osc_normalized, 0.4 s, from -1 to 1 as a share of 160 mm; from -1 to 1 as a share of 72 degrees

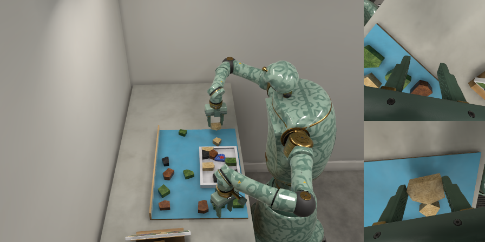R 412 -178 76, 0 0 -100, -99 -15 0, 56. L 409 437 105, 0 0 -100, 83 56 0, 46. Base. Camera 518 1443 1379, 4 -78 -62, -100 -2 -4

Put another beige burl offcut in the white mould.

[-0.119, 0.546, 0.028, 0.004, -0.001, -0.032, 0.04, 0.000, 0.000, 0.000, 0.000, 0.000, 0.000, 0.17, 0.000, 0.000, 0.000]
